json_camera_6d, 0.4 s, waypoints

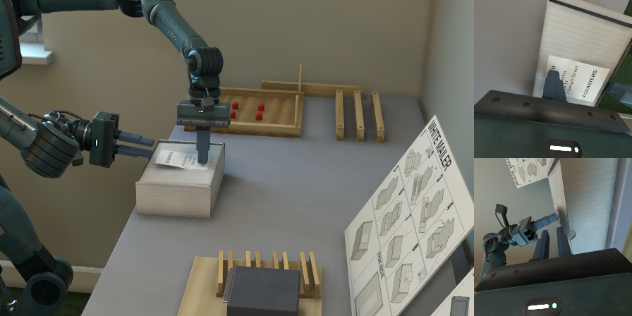R -195 -22 1721, 98 19 -4, -16 90 40, 16. L -74 -1 1722, -4 97 25, -99 -6 9, 0. Base. Camera 1575, 2 -92 -40
{"right": {"position": [-0.195, -0.022, 1.721], "rotation": [-0.113, 0.389, -0.914, -0.159, 0.901, 0.403], "gripper": 0.016}, "left": {"position": [-0.074, -0.001, 1.722], "rotation": [-0.105, 0.243, -0.964, -0.994, -0.061, 0.093], "gripper": 0.000}, "base": [0.000, 0.000, 0.000]}

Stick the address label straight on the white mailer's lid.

{"right": {"position": [-0.247, -0.029, 1.671], "rotation": [-0.114, 0.389, -0.914, -0.160, 0.901, 0.403], "gripper": 0.016}, "left": {"position": [-0.075, 0.003, 1.724], "rotation": [-0.105, 0.242, -0.965, -0.994, -0.065, 0.092], "gripper": 0.000}, "base": [0.000, 0.000, 0.000]}
